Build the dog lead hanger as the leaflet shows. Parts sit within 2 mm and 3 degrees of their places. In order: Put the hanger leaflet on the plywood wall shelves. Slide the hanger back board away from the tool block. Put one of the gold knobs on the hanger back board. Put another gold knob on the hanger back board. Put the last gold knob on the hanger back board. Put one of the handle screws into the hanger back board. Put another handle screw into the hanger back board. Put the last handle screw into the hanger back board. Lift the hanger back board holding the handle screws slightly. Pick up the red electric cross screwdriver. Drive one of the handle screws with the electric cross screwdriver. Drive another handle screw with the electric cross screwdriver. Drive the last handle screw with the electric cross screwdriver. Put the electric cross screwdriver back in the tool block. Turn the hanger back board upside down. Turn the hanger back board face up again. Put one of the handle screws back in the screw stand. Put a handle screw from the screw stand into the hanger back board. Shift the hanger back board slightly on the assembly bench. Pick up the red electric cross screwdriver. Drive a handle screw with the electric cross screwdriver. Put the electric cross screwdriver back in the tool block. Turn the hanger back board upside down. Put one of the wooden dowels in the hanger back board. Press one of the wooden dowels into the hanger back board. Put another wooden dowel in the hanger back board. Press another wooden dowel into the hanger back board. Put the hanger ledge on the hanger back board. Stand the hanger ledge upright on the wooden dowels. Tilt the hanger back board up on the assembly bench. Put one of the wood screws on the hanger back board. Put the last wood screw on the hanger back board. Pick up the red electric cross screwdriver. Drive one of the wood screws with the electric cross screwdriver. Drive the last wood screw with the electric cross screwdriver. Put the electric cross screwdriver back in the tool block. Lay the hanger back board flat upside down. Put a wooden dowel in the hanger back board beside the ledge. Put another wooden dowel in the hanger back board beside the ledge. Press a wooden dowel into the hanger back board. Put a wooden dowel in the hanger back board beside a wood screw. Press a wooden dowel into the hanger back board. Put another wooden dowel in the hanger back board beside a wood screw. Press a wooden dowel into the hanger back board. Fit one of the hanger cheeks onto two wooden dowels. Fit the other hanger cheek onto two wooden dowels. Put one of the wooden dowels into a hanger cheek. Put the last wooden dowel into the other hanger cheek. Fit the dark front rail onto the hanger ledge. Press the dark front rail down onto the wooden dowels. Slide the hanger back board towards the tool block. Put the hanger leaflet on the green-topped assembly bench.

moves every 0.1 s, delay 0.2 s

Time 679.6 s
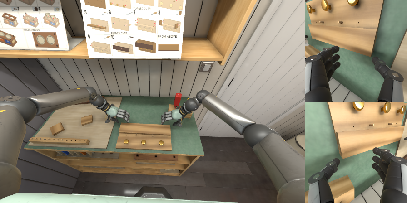C547 R529671356450587503413450505084t500448645i523549646m500550647r477550647e599596290 L443672362550586497414550506083t500551645i523450647m500450647r477451646e388569301 E502547

R497511498 L503510496
R496506499 L505505497
R494502499 L507501498
R491500499 L510499498
R489499499 L512499498
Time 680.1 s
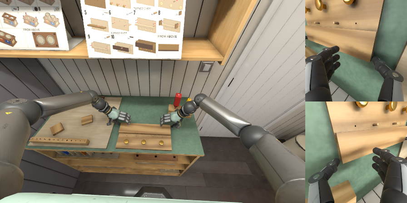C547 R527678356450586503414450506084t500448645i523549646m500550647r477550647e596599290 L444678361550586497414550506083t500551645i523450647m500450647r477451646e390573301 E502547

R487499500 L514499498500500500500
R486499500t500505501 L515499497t500496500e508500507
R488499499t500509502 L513500498t500492501
R491499499500500502500t500513502 Lt500488501
Rt500517503 Lt500484502
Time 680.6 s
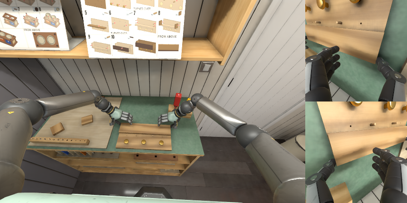C547 R523678357451587503413451506093t500439643i523549646m500550647r477550647e593599292 L448678361548587497413549505093t500561643i523450647m500450647r477451646e391572303 E502547

Rt500520502 Lt500482502
Rt500522502 Lt500480502
Rt500524502 Lt500478502
R493497499t500526502 L509498497t500476502
R493489498t500528502 L509490496t500475502
R492480496500498503500t500529501 L510481494500500497500t500474502
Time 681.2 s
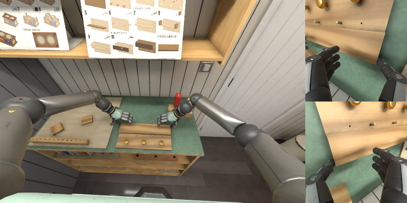C547 R523678357452588503413452507094t500438643i523549646m500550647r477550647e592599292 L448678361547588497412548505093t500561643i523450647m500450647r477451646e391572303 E502547

R492475493t500530501 L510476491t500472501
R491474489t500531500 L510476487t500471501
R490476486t500532499 L510477484t500470501
R489479483t500532499e510497495 L511479482t500469500
R489483480t500533498 L511483479t500468500
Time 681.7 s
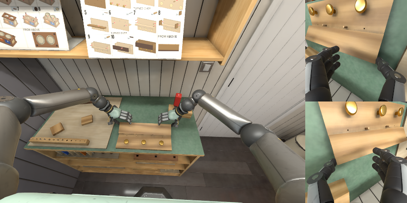C547 R524669353453588502412453506090t500442645i523549646m500550647r477550647e596597291 L448670357547588498412547504091t500559644i523450647m500450647r477451646e386568300 E502547

R489486478t500533498 L511486478t500467499
R488490476t500534498 L511490477t500466499
R488492476t500534497 L511492476t500465498
R487495478t500535497 L511495477t500464498
R488496482 L512496481t500464497
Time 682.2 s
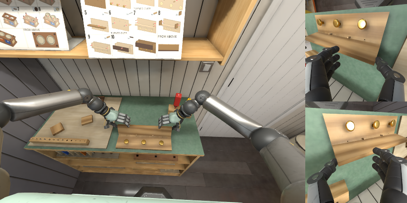C547 R523664343453588503412453506088t500444644i523549646m500550647r477550647e604596286 L447664346547588498412547504090t500557645i523450647m500450647r477451646e377564293 E502547

R488496488t500535497 L513497488t500464497
R488495495 L513495495t500463497
R488489500 L514489499t500464496
R488482502t500535497e499493507 L514483501t500464496e503494505
R488482503e499490509 L514483502t500464496
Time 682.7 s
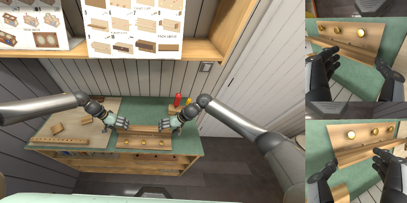C547 R523663337453588503412453506087t500445644i523549646m500550647r477550647e607598283 L446663341547588498412547504088t500556645i523450647m500450647r477451646e373564289 E502547

R488486503e498492508 L514486503t500464496
R487491502t500536496e496497505 L514491502
hold
hold
hold
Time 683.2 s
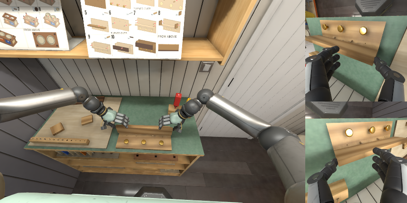C547 R523658339453588502412453506087t500445644i523549646m500550647r477550647e608593286 L446658343547588498412547504086t500554644i523450647m500450647r477451646e373561289 E502547

R487496499
hold
Lt500466496
Rt500534497 Lt500466497
hold
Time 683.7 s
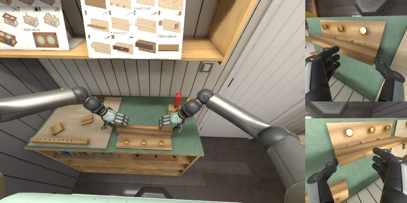C547 R524658339453588502412453506086t500446644i523549646m500550647r477550647e608593286 L446658343547588498412547504086t500554644i523450647m500450647r477451646e373561289 E502547

hold
R486497495504499505500 L514498495503501496500t500467497
R486498492506499505500t500533498 L514499491506502495500
R487499489507499504500 L514499488507502495500
R486498489508499504500t500533498 L514499488507501495500t500467498
R487498490507499505500 L514499491506501495500t500468498
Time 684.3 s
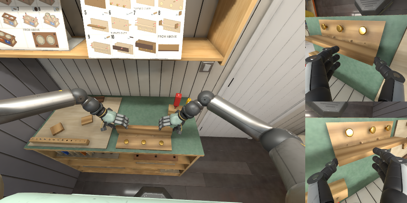C547 R523658338453588505412453504086t500446644i523549646m500550647r477550647e610594283 L446658341547588501412547506086t500554644i523450647m500450647r477451646e371561286 E502547

R487497493505499505500 L514498493505502495500
L514498495503502496500
Rt500533498
Lt500468498
hold
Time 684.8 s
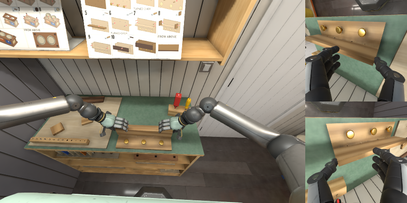C547 R523659335454588513411454499087t500445644i523549646m500550647r477550647e613595279 L446659338547588509412546510087t500554644i523450647m500450647r477451646e368562282 E502547

hold
hold
hold
hold
Lt500468499
hold
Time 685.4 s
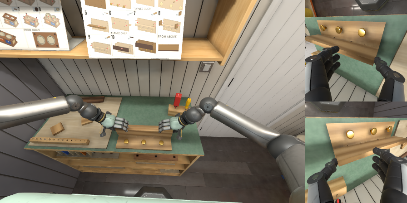C547 R523659335454588513411453500087t500445644i523549646m500550647r477550647e613595279 L446659338547588509412546509087t500555644i523450647m500450647r477451646e368562282 E502547

hold
R488495496 L514495495
R488495494 L514495493t500467498
R488496496t500532499 L513496495t500466498
R488497498 L513498498
R488498500 L513499499
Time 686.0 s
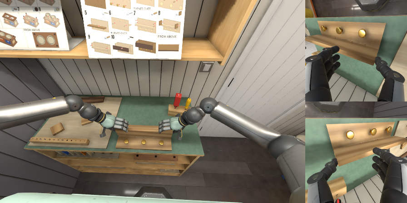C547 R523659334454588513412453500087t500445644i523549646m500550647r477550647e613595278 L447659337547588509412546510088t500556645i523450647m500450647r477451646e367562281 E502547

R488499500 L513499499t500465498
R488499500 L513499499
R489499499t500534498 L513499499t500465497
R488500499 L513500499
R488500498 L513500499t500465497
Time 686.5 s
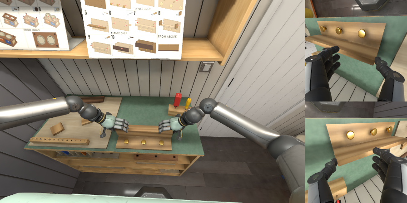C547 R523660334454588513412453500088t500444645i523549646m500550647r477550647e613595278 L447660337547588509412546510088t500556645i523450647m500450647r477451646e367562281 E502547

R488500498 L514500498
R488500498 L514500498
R488500498 L514500498t500466497
hold
Rt500534497
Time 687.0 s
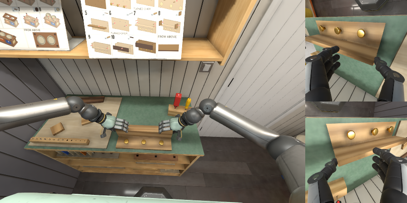C547 R523661335454588514411454499088t500444645i523549646m500550647r477550647e613596278 L446661338547588509412546509087t500554645i523450647m500450647r477451646e368563282 E502547

hold
Rt500534497
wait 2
R492498498 L510497498
R496498498 L505497499
R500498497 L501498499
R502497497 L499497499
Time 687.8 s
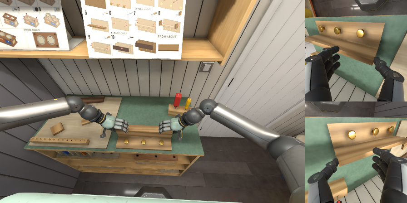C547 R524661335454588513412453499084t500448645i523549646m500550647r477550647e613596278 L446662338547588509412546510084t500552645i523450647m500450647r477451646e368563281 E502547

R504496497t500525498 L497496499t500474497
R506496497t500520498 L495495499t500479497
R507497498t500515498 L494496499t500485498
R507498498t500508499 L494498499t500491499
R505499499t500502500 L497499499t500499500
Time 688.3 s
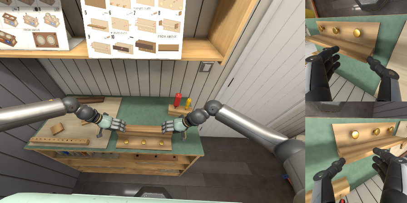C547 R528661334451586513413451499067t500465645i523549646m500550647r477550647e617595275 L441661338549586508413549511066t500534645i523450647m500450647r477451646e366563279 E502547

R502499499t500495501 L499499499t500506501
R501494500t500484501 L500493500t500511501
R501487500t500481500 L500487500t500516501
R501483500t500484500 L501483500t500516500
R500483499 L501483499t500513500
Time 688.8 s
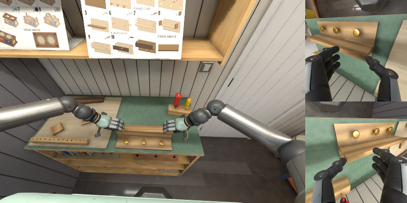C547 R530659334450586513413450499070t500462645i523549646m500550647r477550647e618594274 L440659338550586508414549511068t500536645i523450647m500450647r477451646e365562278 E502547

R501485500t500494500 L501484500
R500488500 L501489499t500505500
R497493500 L504494499
R492497500 L509497499
R485499500 L516498499
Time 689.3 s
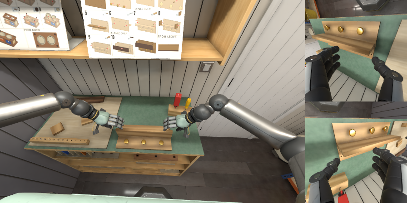C547 R530652335450586513413450499083t500449645i523549646m500550647r477550647e619591275 L440653339550586508414549511082t500550645i523450647m500450647r477451646e364560277 E502547

R479499500 L522499499e508501513
R474500500 L527499498e510501516
R473500500 L529499498e511502517
R475499500 L527500498e511503516
R479499501 L522500498
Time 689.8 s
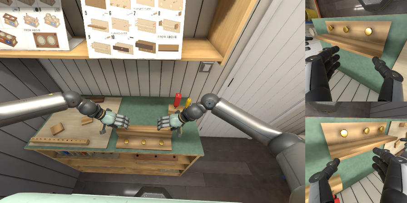C547 R519652335450586513413450499084t500448645i523549646m500550647r477550647e613593280 L451652338550586508414549511083t500551645i523450647m500450647r477451646e367560281 E502547

R488503500 L513502498
R496506498 L505505498
R501505498 L500505499
hold
R501499499
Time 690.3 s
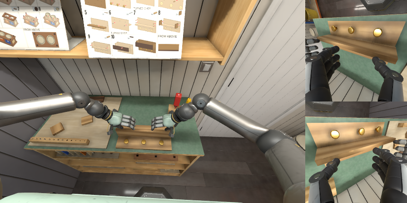C547 R511653336450586513413450499084t500448645i523549646m500550647r477550647e607596284 L458654338550586508414549511083t500551645i523450647m500450647r477451646e371561286 E502547

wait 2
R501503499 L501503499
R501507499 L501507499
R500509499 L500508498
R500509499 L500508499
R500510498 L501509499
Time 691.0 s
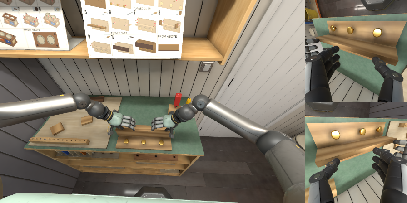C547 R512655336450586513413450498084t500448645i523549646m500550647r477550647e607597284 L458655338550586508414550511083t500551645i523450647m500450647r477451646e371562286 E502547

R500512498 L501511499
R500513499t500498500 L501512499
R499514499 L501512499t500502499
R499515499t500496500 L501513499
R498517499 L502516499t500504500
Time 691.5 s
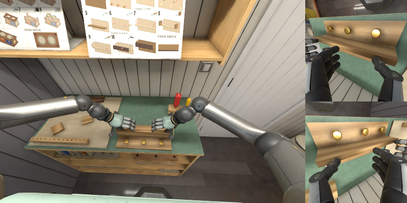C547 R512659337451586514413451498081t500451645i523549646m500550647r477550647e606598284 L458659339549586509413548511082t500550645i523450647m500450647r477451646e372564288 E502547

Rt500492500 Lt500506501
Rt500490501 Lt500508502
R495515499t500488501 Lt500509502
Rt500487501 L504513498t500511502
Rt500486501 Lt500512502
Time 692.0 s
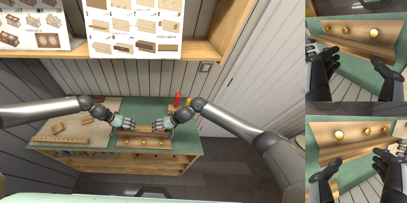C547 R513660339453587515412453498077t500455644i523549646m500550647r477550647e605598286 L457661341547588510412546511078t500546643i523450647m500450647r477451646e373565291 E502547

Rt500485501 Lt500513501
R496513498t500484501 L503512499t500513501
R497504498t500483501 L503503499t500514501
R498494498t500482501 L502492498t500515501
R500485497500500504500 L499484497
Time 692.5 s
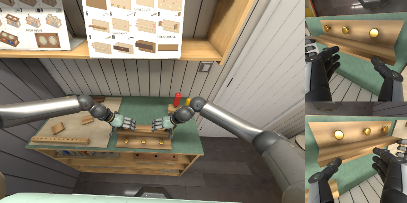C547 R512660339454587515411453499078t500454644i523549646m500550647r477550647e605598287 L457660341547588510412546511079t500547645i523450647m500450647r477451646e373565291 E502547

R502480493502500503500t500487499 L496479494502500497500t500509499
R505484482505500502500t500502500e517494488 L491483486505500497500t500496499
R511496474509500501500t500509500 L485494480508500498500t500492499
R516510470513500501500t500511500 L482508474512501498500t500492499
R520520470515500501500 L481519470515501498500t500495500
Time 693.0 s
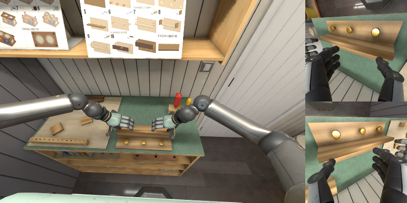C547 R512653334451586515413451498095t500437645i523549646m500550647r477550647e610596281 L457653336550586510414549512093t500561646i523450647m500450647r477451646e368562281 E502547

R522528470516500500500 L480528470517500499500
R522533472517500500500 L480534473517499499500
R518536477514500499500 L482537478514499500500e495508480
R513533486509501499500t500501500 L487535485510500500500e501510496
R507528493505501500500 L493529493
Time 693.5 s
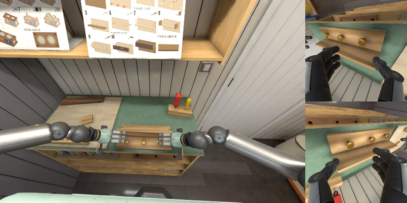C547 R523664319451578539413454484085t500447645i523549646m500550647r477550647e625599255 L445664323552579533415546526084t500552645i523450647m500450647r477451646e358564261 E502547

R503520498 L498520498502500500500
R501510500501500500500 L500509500
L501503498
hold
hold
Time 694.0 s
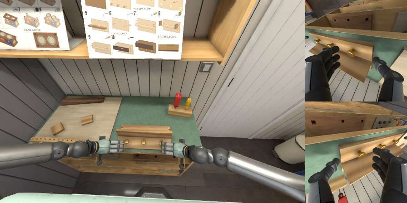C547 R526677315452575546412456480084t500448645i523549646m500550647r477550647e626602246 L441677319552575540415543530084t500552645i523450647m500450647r477451646e359569261 E502547

hold
hold
hold
hold
hold
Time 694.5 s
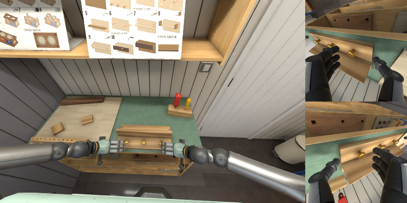C547 R526677315452575546412456480084t500448645i523549646m500550647r477550647e626602246 L441677319552575540415543530084t500552645i523450647m500450647r477451646e359569261 E502547

R500508499 L501508499
R499517500501500500500 L501517500500500499500
R499517500 L501517500
R499513500 L502512500
R495506499 L505507498
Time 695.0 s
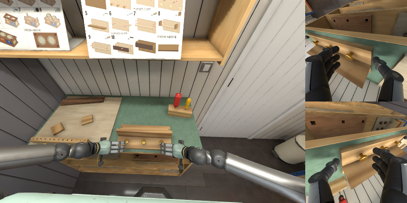C547 R526682316452575546412457480084t500448645i523549646m500550647r477550647e625604246 L442682319553575540415544530084t500552645i523450647m500450647r477451646e360571263 E502547

R492502499 L509502498
R488501499 L513500498
R486500500 L515500498
R483500500 L518500498500500499500t500497500
R483501500t500506501 L519501498t500493501
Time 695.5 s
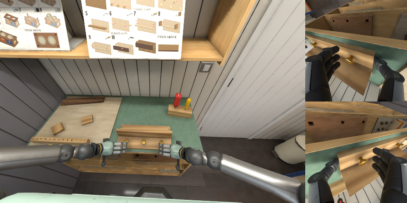C547 R523684316454575547412458480087t500445644i523549646m500550647r477550647e622607247 L445684320552575541414543530088t500556645i523450647m500450647r477451646e361574266 E502547

R485501500t500510502 L517501499t500489501
Rt500516503 L513501499t500483502
Rt500520503 Lt500479503
Rt500524503 Lt500475503
Rt500526503 Lt500473503
